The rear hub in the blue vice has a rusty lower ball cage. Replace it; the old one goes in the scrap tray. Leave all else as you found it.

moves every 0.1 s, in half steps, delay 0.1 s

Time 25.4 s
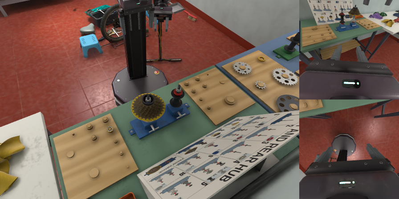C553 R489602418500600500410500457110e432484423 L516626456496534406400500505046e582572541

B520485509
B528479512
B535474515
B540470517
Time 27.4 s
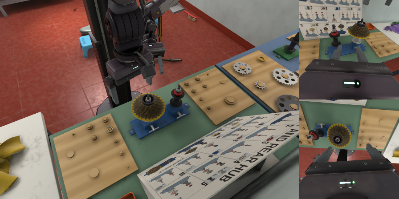C553 R490602334500600500421500439110e433484327 L508626378516535408401500483046e554572475

hold
hold
hold
hold
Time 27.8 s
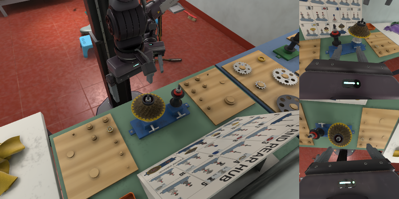C553 R490602335500600500421500439110e433484328 L508626378516534408402500483046e554572475

hold
hold
hold
L489506485496498499500
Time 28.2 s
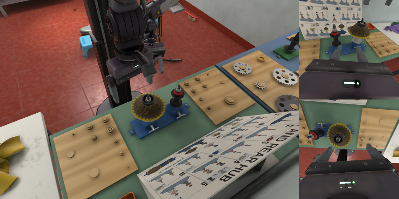C553 R490602335500600500421500439110e433484327 L508626378516534408401500483046e554572475

L477514465493496498500
L467522448491494497500
R499500503500500500478 L463528434487492498500
R514506510500504500500e513518496 L466526431487492498500
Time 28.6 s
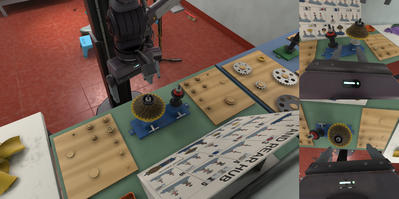C553 R490602335500600500421500439110e433484328 L503630369520528406402500479046e542581468

R531514518500508500460e520538490 L473524435491494497500
R538524522500510500460e525560486 L485520440493496498500
R538532522500510500460e528564489 L495518443
R529538518500508500471e527558494 L503514449498500501500
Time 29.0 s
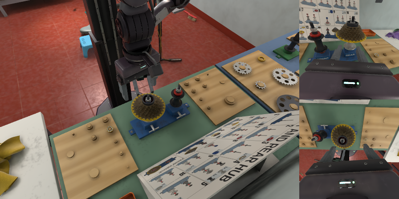C553 R496607338500600500418500443077e438495325 L498635354525521405403500475046e531586458

R519538515498504501484e522550495 L506510454
R511536509497502499500e511550494 L510510457
R504536505e500546494 L510508457
R498534501e496548495 L509508462
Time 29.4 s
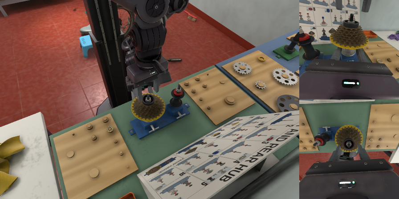C553 R501615340500600500416500446054e441505324 L500638344524520405403500475046e529587452

R498528501500500500500e494544495 L509506468e495500472
R499516503 L505504482e497494482
Le498496492
hold
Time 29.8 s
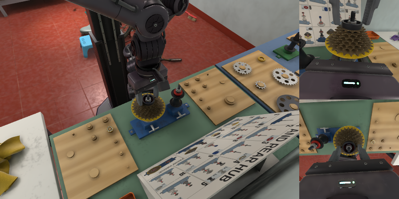C553 R500620340500600500416500446054e440511323 L501639337524521405403500475046e529587448

hold
hold
hold
R499498498
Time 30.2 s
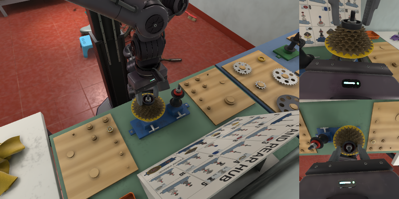C553 R500620340500600500416500446054e440511323 L501639338524521405403500475046e529587448

hold
hold
hold
R499500503
R499500503500500500460e495514497 L501498502500500500460
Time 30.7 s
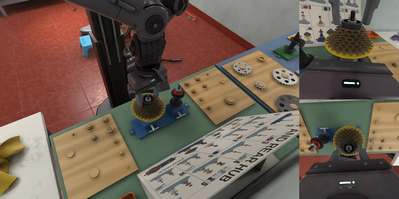C553 R501620340500600500416500446054e440511323 L501639338524521405403500475046e529587448

R499500503500500500460 L501498502500500500460
R499500503500500500460 L501498502500500500460
hold
R501498502500500500460
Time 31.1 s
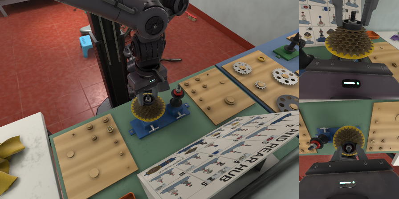C553 R501620340500600500416500446044e440513323 L501639338524521405403500475036e529587449

R499498503500500500490 L499498503500500500464
R498498501500500500490
R498498501500500500490
hold
hold
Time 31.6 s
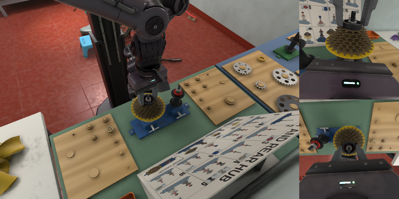C553 R501620340500600500416500446044e439513323 L501639338524521405403500475024e529587449

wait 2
R499498503500454500500e500508500
R499498503500408500500
R501498502499392498500
R499498503498388501460
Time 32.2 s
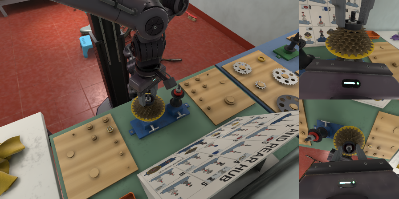C553 R501620340500600500447501415042e440512323 L501639338525521405403500475024e529587449

R499498503498388501490e522466510
R499498503500390500490
R499498503500390500490e523466512 L501498502500500500500
R499498503498390501500
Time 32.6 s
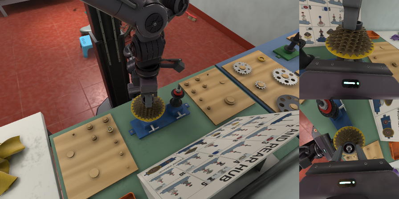C553 R501620340500600501528500404042e444504325 L501639338524521405403500475023e529587449

R499498503498390501500e513486507
R498498501500390500500e503500501
R498498501500390500500e500500500
R498498501500390500500e500500500
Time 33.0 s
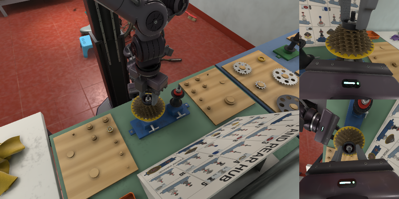C553 R501620340500600501590500457042e445502326 L501639338524521405403500475023e529587449

R499498503497390499500e500502500
R499498503499392498500
R498498501500390500500e503498501
R499498503500390500500e497508497
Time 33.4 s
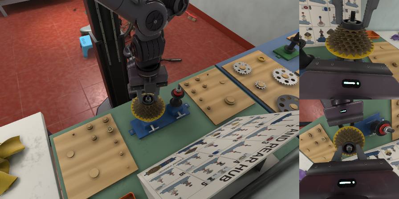C553 R501620340500600501592500538042e446501326 L501639338524521405403500475023e529587449

R499498503500392500500e502504499
R499498503500390500500e503498501
R499498503500390500500e500502500
R499498503500390500500e500500500
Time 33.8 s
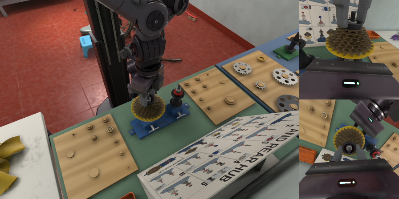C553 R501620340500600500533500594042e446502326 L501639338524521405403500475023e529587449

R499498503500392500500e500498500
R499498503500392500500e500500500
R499498503500390500500e503500501
R499498503500390500500e500500500
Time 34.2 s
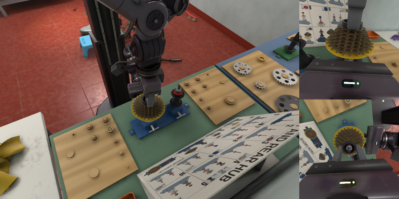C553 R501620340500600500453500588042e446501327 L501639338524521405403500475023e529587449

R499498503500390500500e497506497
R499498503500398500515e500500500
R499498503500436500512
hold
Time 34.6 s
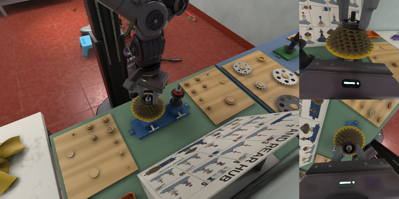C553 R501620340500600500405500531042e446501327 L501639338525521405403500475023e529587449

hold
R498498501
hold
R498500501500500500500
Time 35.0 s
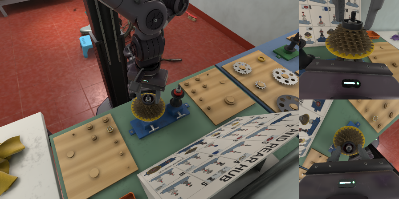C553 R501620340500600500404500527054e446501327 L501639338524521405403500475023e529587449

hold
R499498503
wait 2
R499500503500546500500
R499500503500592500500
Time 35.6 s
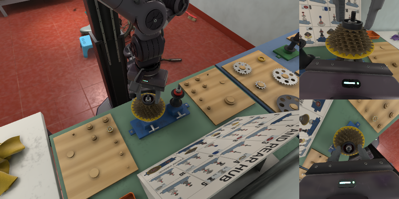C553 R500620340500600500408500540054e445502326 L501639338524521405403500475023e529587449

R499498503500608500500
R500498500500610500500
R498500501500610500500
R499500503500610500500
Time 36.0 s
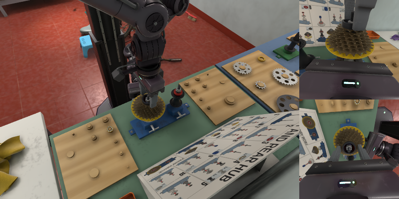C553 R501620340500600500468500595054e441510324 L501639338524521405403500475023e529587449

R499498503500610500500
R499498503500610500500
R499500503500610500500
R499500503500610500500e494528500
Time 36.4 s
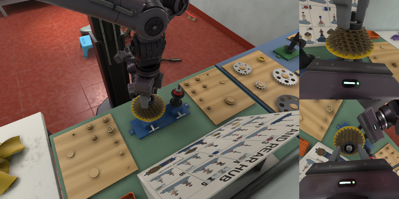C553 R500620340500600501549499587054e437517322 L501639338524521405403500475023e529587449

R499498503500610500500
R501498502498610501500
R499500503500610500500
R499500503500610500500e494526502
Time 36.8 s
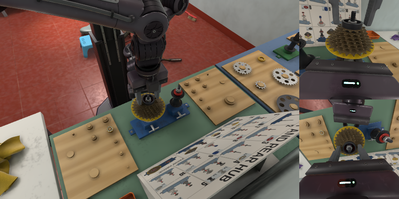C553 R501620340500600500598500522054e434524322 L501639338524521405403500475023e529587449

R498500501500610500500e500504500
R501498502500608500500
R501496502500610500500e504498501
R499498503501610502500e504498501
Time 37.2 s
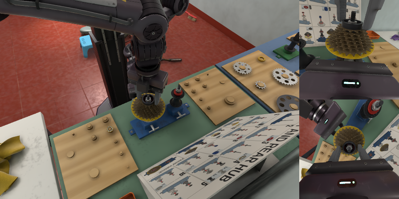C553 R501620340501600500582500442054e434525322 L501639338525521405403500475023e529587449

R499498503500610500500e504498501
R499500503500610500500e500500500
R499500503500610500500e504498501
R499498503500610500500e504498501
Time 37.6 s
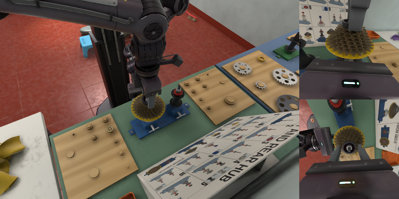C553 R500620340500600500512500401054e434524322 L501639338525521405403500475023e529587449

R501498502500610500500e498506501
R500498500500610500500e503502501
R498500501500610500500
R499498503500602500500e499516503
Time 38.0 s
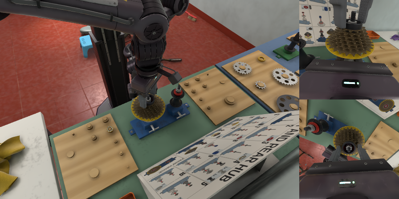C553 R501620340500600500434500425054e434526323 L501639338524521405403500475023e529587449

R497500503500562500500
R499498503500522500500
hold
R499498503500500500460
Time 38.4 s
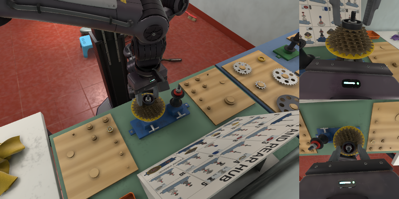C553 R500620340500600500415500447054e434527323 L501639338524521405403500475023e529587449

R499498503500498500460
R499498503500498500460
hold
R501500502500500500460
R498500501500500500490
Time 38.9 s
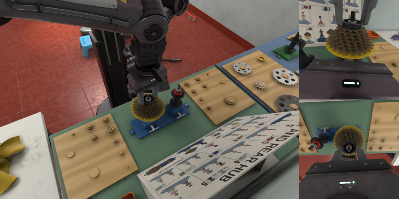C553 R501620340500600500416500446043e434527323 L501639338524521405403500475023e529587449

R499500503500500500490
R499500503498500501490
hold
R498500501500500500500
hold
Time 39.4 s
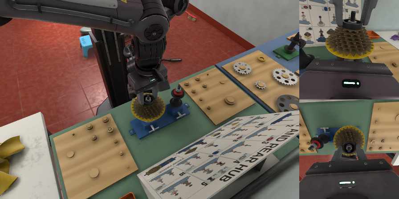C553 R501620340500600500416500446043e434527323 L501639338524521405403500475023e529587449

hold
hold
R499500503500454500500
R499500503500408500500
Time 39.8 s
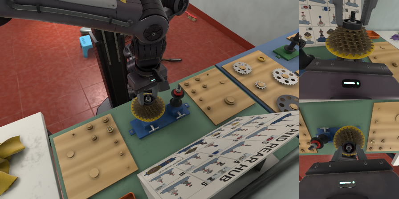C553 R501620340500600500424500435044e434526323 L501639338524521405403500475023e529587449

R499500503498392501500e512472498
R501500502500390500500
R501500502500390500500
R499500503500390500500e515470502
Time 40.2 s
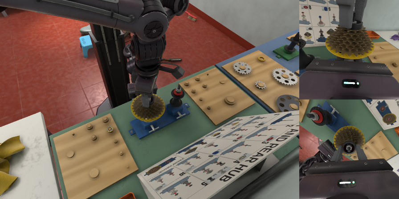C553 R501620340500600500497500400044e436521322 L501639338524521405403500475023e529587449

R499500503500390500500
R499500503500390500500
R499500503500390500500
R499500503500390500500e516468503
